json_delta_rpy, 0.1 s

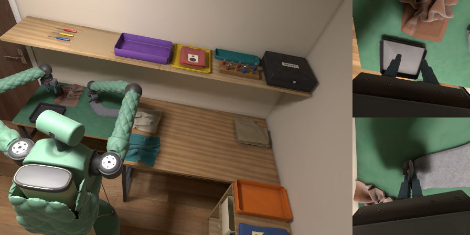R 884 164 29, 21 17 -96, -73 -63 -27, 6. L 745 426 193, 0 0 -100, -1 -100 0, 48. Base. Camera -589 -500 1547, 68 -5 -73, 9 -99 15

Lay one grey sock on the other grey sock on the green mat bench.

{"right": {"position": {"x": -1.5, "y": -1.8, "z": 1.9}, "rotation": {"roll": 2.3, "pitch": -2.8, "yaw": -0.1}, "grip": 0.04}}
